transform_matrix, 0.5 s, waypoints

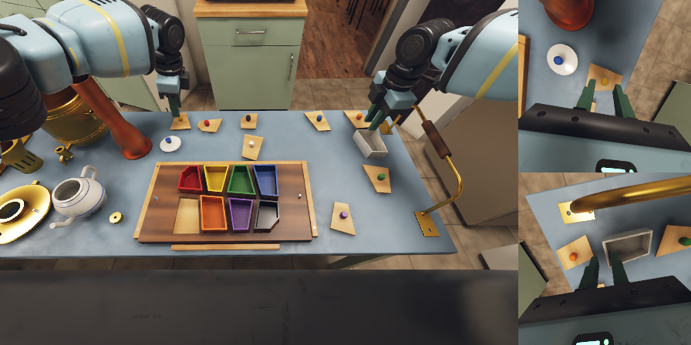R 626 -319 801, 0 1 -100, -100 -7 0, 22. L 684 246 801, -2 19 -98, 99 11 0, 32. Base. Head 0 58. Camera 210 0 1206, 52 0 -85, 0 -100 0
right matrix: 0.074 -0.997 0.000 0.626 -0.997 -0.074 0.006 -0.319 -0.006 -0.001 -1.000 0.801; gripper: 0.022
left matrix: -0.106 0.994 -0.021 0.684 0.975 0.109 0.193 0.246 0.194 0.000 -0.981 0.801; gripper: 0.032
base: 0.000 0.000 0.000
head: -0.001 1.021

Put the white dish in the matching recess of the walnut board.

right matrix: 0.073 -0.997 -0.005 0.623 -0.997 -0.073 0.005 -0.321 -0.005 0.004 -1.000 0.769
left matrix: -0.107 0.994 -0.021 0.684 0.975 0.109 0.193 0.246 0.194 0.000 -0.981 0.802
head: -0.002 1.020
